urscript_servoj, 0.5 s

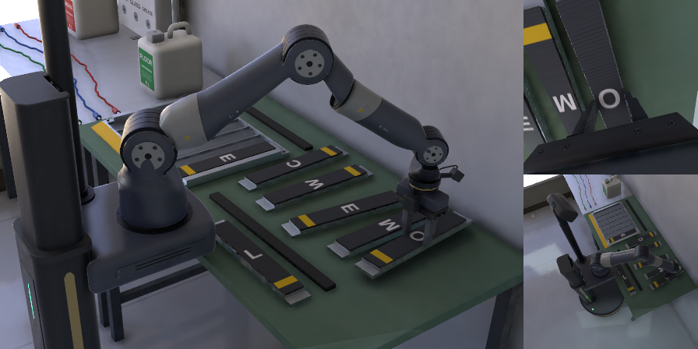R joints 30 64 59 0 57 -36, 564 -292 50, 0 -1 -100, 11 -99 1, 49. Torso joints 556. Base. Camera -525 -1282 1026, 48 72 -50, 83 -55 2
servoj([0.5235, 1.1106, 1.0265, -0.0049, 0.9983, -0.6287])
rq_move(140)
set_torso([0.556])
set_base([0.000, 0.000, 0.0000])

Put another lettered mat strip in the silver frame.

servoj([0.3698, 0.9088, 1.2944, -0.0066, 0.9327, -0.4646])
rq_move(163)
set_base([0.000, 0.000, 0.0003])
